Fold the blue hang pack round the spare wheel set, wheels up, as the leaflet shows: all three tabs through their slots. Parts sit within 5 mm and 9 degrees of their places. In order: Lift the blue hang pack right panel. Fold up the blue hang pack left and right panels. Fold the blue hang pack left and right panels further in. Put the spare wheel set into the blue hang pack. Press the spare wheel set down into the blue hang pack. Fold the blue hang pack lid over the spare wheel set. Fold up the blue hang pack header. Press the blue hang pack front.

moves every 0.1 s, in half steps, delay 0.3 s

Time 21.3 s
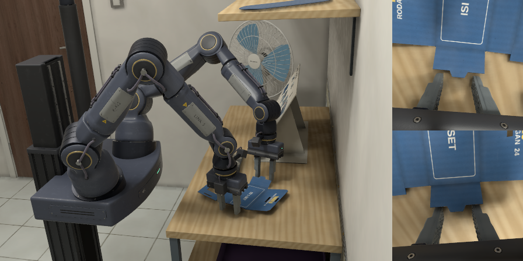C523 R514685538506599509582500443039e466563519 L547684584495599491417501556039e510582640

R511482519501500498500 L485480479497500501500
R515484524507500497500 L480484475495500504500
R516490527508500495500 L478490474495500504500
R518498528 L480498473496500502500
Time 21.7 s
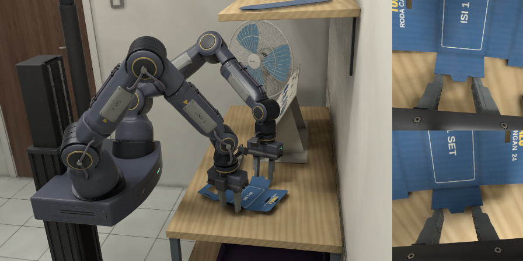C523 R516682540506600508582500443040e466562521 L545681580494599491418500557039e509580638

R518506528 L480504473
R514512523 L484512478
R508518517 L486518484
R505518510 L491518492
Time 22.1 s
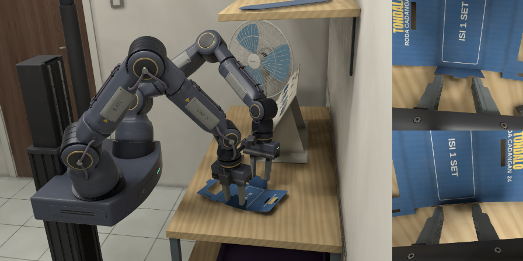C523 R520681545508599511582500443039e468563522 L541681574492599489418500557039e509580636

R501518506 L493518496
R501512503 L497514498
R498508499 L498508499
R498504499
